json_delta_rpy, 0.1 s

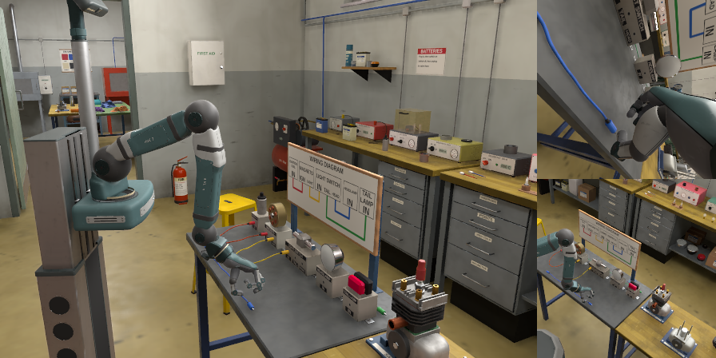R 478 -144 818, 14 -48 -86, 96 28 0, 18, tips 17 24 106, 17 70 107, 6 44 74. Base. Camera 479 -1338 1521, 5 96 -27, 100 -5 0

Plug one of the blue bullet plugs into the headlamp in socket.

{"arm": {"position": {"x": 0.5, "y": -0.5, "z": -4.6}}}
